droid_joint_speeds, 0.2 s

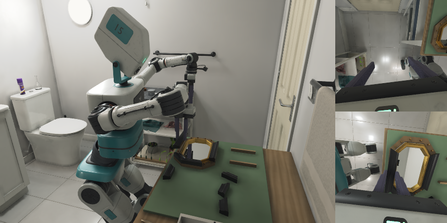R joints 110 14 -96 107 -71 84 13, 354 -1 95, 0 -1 -100, 97 -22 0, 29. L joints 141 69 -121 105 -69 103 -147, 390 381 182, 0 0 -100, 0 -100 0, 124. Torso joints 272. Base. Camera 422 -1058 642, -12 93 -36, 99 12 -1

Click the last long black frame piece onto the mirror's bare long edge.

[-0.09, -0.06, -0.05, 0.04, -0.11, -0.09, -0.05, 1.00, 0.00, 0.01, 0.00, 0.01, 0.00, 0.00, 0.00, 0.03, 0.000, 0.000, 0.000, 0.00]
